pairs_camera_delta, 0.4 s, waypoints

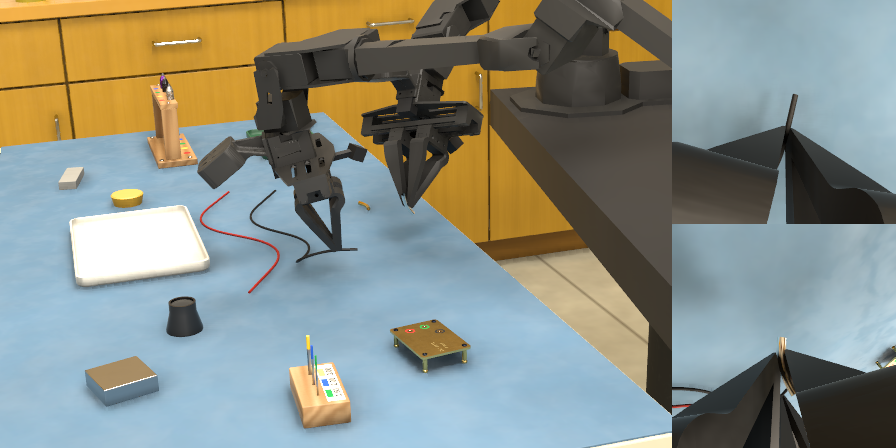R 83 -32 1293, -19 94 -28, 78 -3 -63, 5. L -5 19 1225, 26 90 36, 6 35 -93, 2. Camera 455, -5 -94 -32

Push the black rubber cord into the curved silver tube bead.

R: position x=+5 y=+6 z=-19 rotation rx=+6.3 ry=-33.7 rz=+13.4 grip=-3 | L: position x=+12 y=+2 z=+5 rotation rx=+2.8 ry=+0.6 rz=-4.0 grip=-1
